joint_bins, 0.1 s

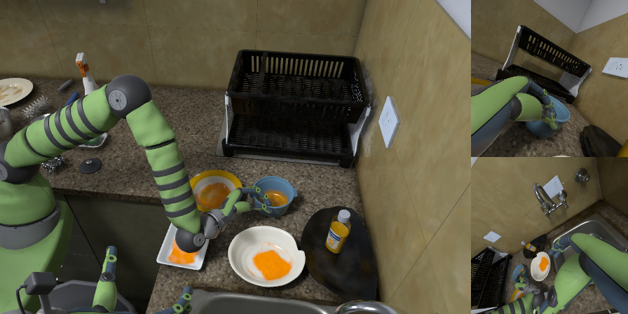R joints -5 -1 2 119 34 26 23, 555 -99 1199, 6 89 -45, 89 -25 -38, 118, tips 15 -28 141, 23 110 144, 6 110 144. L joints -3 53 6 108 57 -91 29, 744 284 917, 86 26 -43, 13 -94 -31, 8, tips 16 -33 147, 22 -53 141, 6 -59 142. Torso joints 437. Camera 726 -355 1714, -8 72 -68, 99 12 0

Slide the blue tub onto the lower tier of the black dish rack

128 128 128 128 128 128 128 255 128 128 128 128 128 128 128 128 128 128 128 128 129 128 128 129 50 128 128 128 128 128 128 128 128 128 128
